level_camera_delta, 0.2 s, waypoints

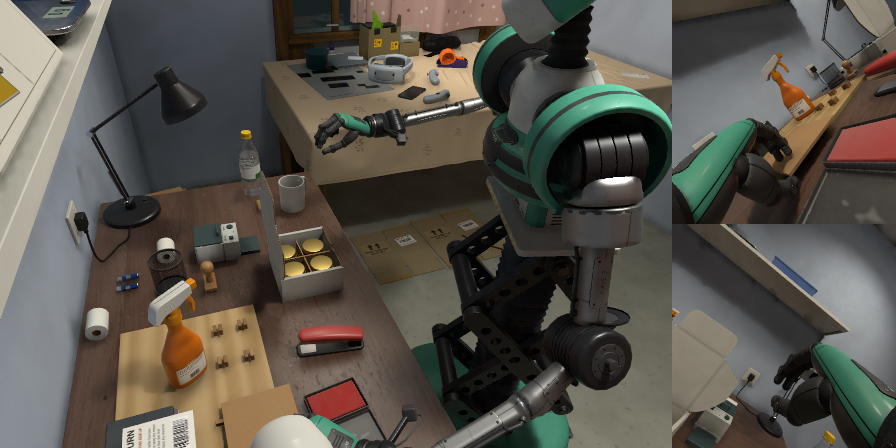R -32 556 1127, -76 57 -31, -52 -82 -22, 13, tips 15 33 124, 24 61 125, 7 61 125, -10 40 66, -22 39 59. L -64 792 438, -56 79 25, 72 62 -32, 28, tips 15 -27 124, 24 -69 125, 6 -69 125, -10 -40 66, -21 -39 59. Base. Camera 821, 0 58 81, 100 0 0

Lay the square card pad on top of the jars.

R500500500500500500501t500500500i500500500m500500500r500500500l501500499 L496500504501500501504t500503500i500499500m500499500r500500500l501500501 B500500500
